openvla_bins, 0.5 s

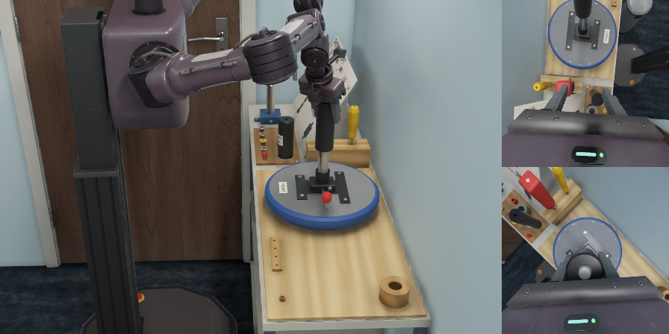R 200 -137 1757, 22 68 70, 78 31 -54, 49. L 167 -263 1944, 2 98 17, -100 2 -2, 66. Base. Camera 1035, 0 -87 -50

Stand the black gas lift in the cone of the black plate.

128 132 131 128 128 128 186 128 128 128 128 128 128 153 128 128 128
